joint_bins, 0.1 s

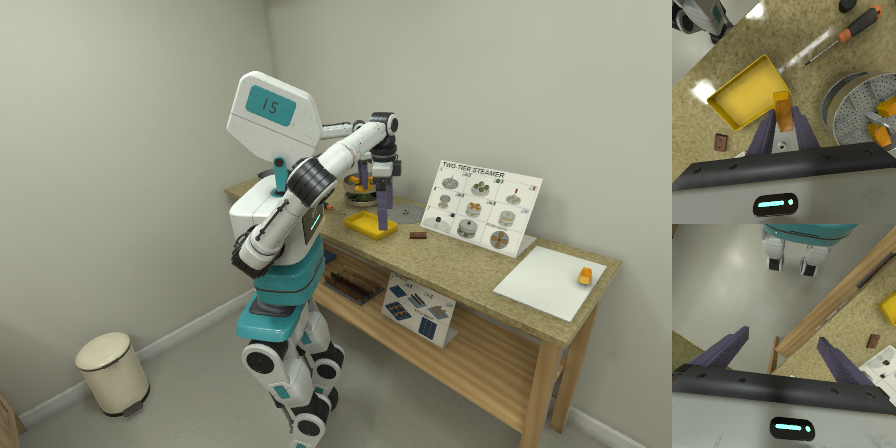R joints 139 13 -100 84 -43 97 -111, 372 -21 319, 0 0 -100, 0 100 0, 128. L joints 55 129 -52 108 113 -91 15, 199 581 170, 1 1 -100, -48 88 0, 31. Torso joints 372. Base. Camera 498 -1001 800, -24 86 -45, 97 23 -9

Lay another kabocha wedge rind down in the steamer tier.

128 128 128 128 128 128 128 255 128 130 129 127 129 127 129 0 128 128 128 128
